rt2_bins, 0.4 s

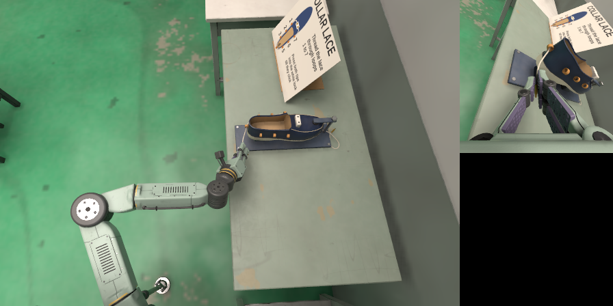R 839 178 95, 83 28 -48, 55 -53 64, 5. Base. Camera 532 -35 1024, 27 24 -93, 67 -74 0

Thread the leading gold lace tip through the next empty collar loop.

0 136 126 141 107 97 174 255 128 128 128
